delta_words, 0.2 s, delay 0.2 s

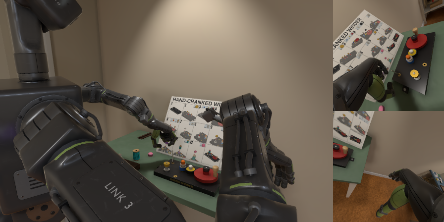R 214 297 440, -1 100 0, 84 1 54, 96, tips 15 -12 123, 21 106 124, 4 106 125, -13 107 122, -28 104 102. L -11 375 847, 6 100 4, -97 7 -25, 14, tips 17 -27 107, 17 -67 108, 7 -43 74, -10 -40 66, -22 -39 60. Base. Camera 1264, 0 24 97, 100 1 0

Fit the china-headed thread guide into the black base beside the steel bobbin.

R right 0 tipaway 0t500500500i500500500r500500500l500500500 L left 50 away 2 cw 16 tipleft 1 close 1t500500500i500500500m500500500r500500500l500500500 B500500500
